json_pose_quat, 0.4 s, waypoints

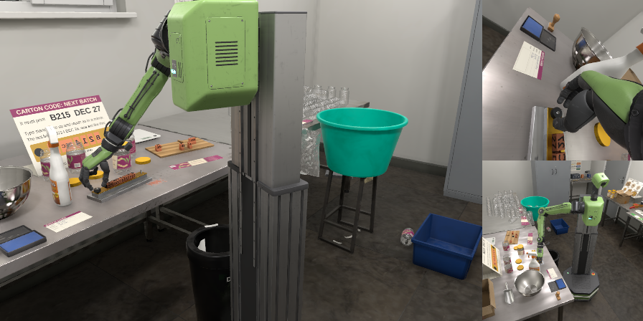R 280 -502 57, 2 -12 -99, 100 5 1, 30, tips 15 25 125, 24 69 125, 7 69 125, -10 40 66. Base. Camera 450 919 614, -44 -83 -33, -88 47 -1
{"arm": {"position": [0.280, -0.502, 0.057], "rotation": [0.049, 0.687, 0.723, -0.040], "gripper": 0.030, "thumb": [0.015, 0.025, 0.125], "index": [0.024, 0.069, 0.125], "middle": [0.007, 0.069, 0.125], "ring": [-0.010, 0.040, 0.066]}, "base": [0.000, 0.000, 0.000]}

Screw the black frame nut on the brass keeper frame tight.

{"arm": {"position": [0.279, -0.503, 0.047], "rotation": [0.101, 0.608, 0.787, -0.030], "middle": [0.007, 0.070, 0.125]}, "base": [0.000, 0.000, -0.001]}
